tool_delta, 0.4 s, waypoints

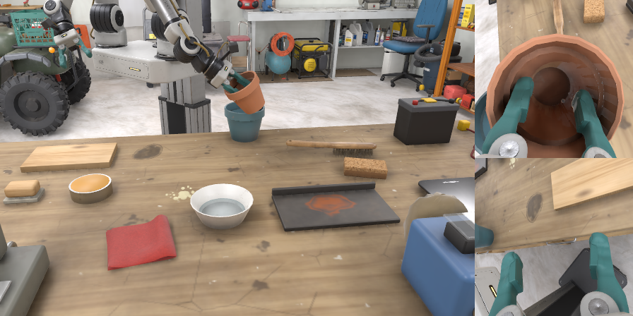R -519 246 1257, 42 70 -58, -91 35 -24, 72. L 16 302 1085, 80 61 2, -27 39 -88, 43. Camera 498, 0 43 90, 100 0 0

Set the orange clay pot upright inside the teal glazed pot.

R500500499500500500500 L470446504495474473528
